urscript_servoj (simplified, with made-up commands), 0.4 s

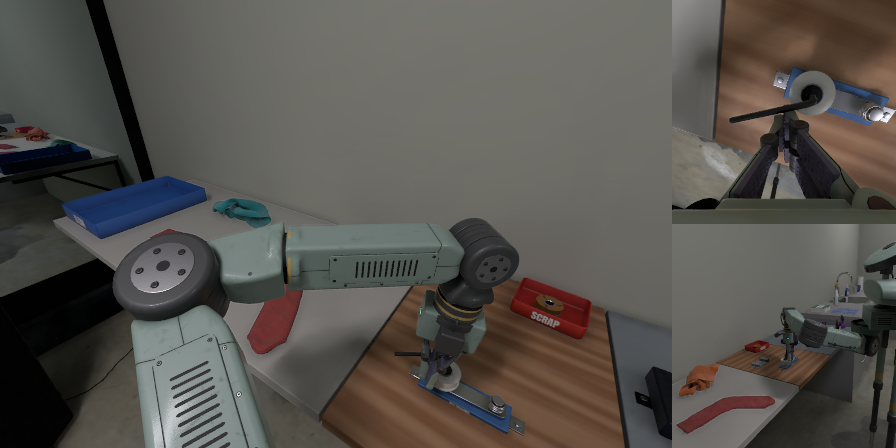R joints -51 109 79 122 71 95 -67, 605 -65 71, 2 12 -99, -10 -99 -12, 0. Torso joints 585. Base. Camera 245 19 524, 87 18 -46, 20 -98 0
servoj([-0.8892, 1.9109, 1.3751, 2.1369, 1.2347, 1.6575, -1.1695])
rq_move(255)
set_torso([0.585])
set_base([0.000, 0.000, 0.0000])

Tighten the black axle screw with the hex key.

servoj([-0.7079, 1.9171, 1.4813, 1.8782, 1.2886, 1.6831, -1.0836])
set_base([0.000, 0.000, 0.0002])
